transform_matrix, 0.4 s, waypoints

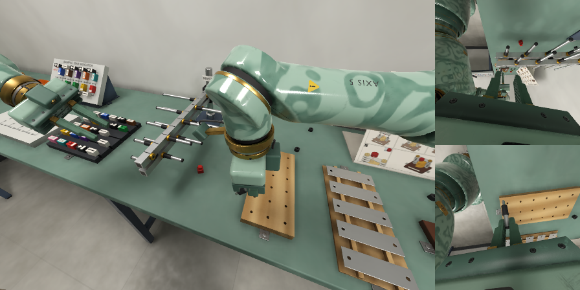R 405 8 147, 6 -19 -98, 100 8 5, 9. L 410 376 208, 12 -82 -56, 97 -3 26, 28. Base. Head 17 43. Camera 212 25 432, 70 22 -68, 29 -96 0
right matrix: -0.073 0.996 0.061 0.405 0.979 0.083 -0.189 0.008 -0.193 0.046 -0.980 0.147; gripper: 0.009
left matrix: 0.231 0.965 0.120 0.410 0.572 -0.035 -0.819 0.376 -0.787 0.258 -0.561 0.208; gripper: 0.028
base: 0.000 0.000 0.000
head: 0.299 0.750

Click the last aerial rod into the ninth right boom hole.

right matrix: -0.031 0.999 0.031 0.411 0.964 0.022 0.265 0.089 0.264 0.038 -0.964 0.150; gripper: 0.000
left matrix: 0.231 0.965 0.120 0.410 0.572 -0.035 -0.820 0.376 -0.787 0.258 -0.560 0.208
